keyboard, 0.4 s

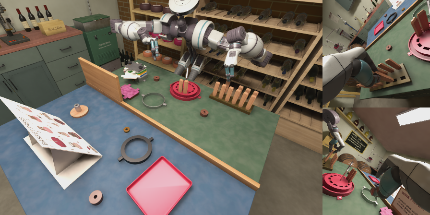R -33 465 1041, 23 71 -67, 22 -71 -67, 24, tips 21 27 153, 22 89 154, 8 54 93. L 430 510 834, 22 96 -17, 41 7 91, 0, tips 21 -44 153, 24 -70 155, 9 -53 86. Base. Camera 660, 1 67 74, 100 -1 0

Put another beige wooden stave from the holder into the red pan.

R> x1 L> a76 r36 w46 q18 middle 0 0 -5
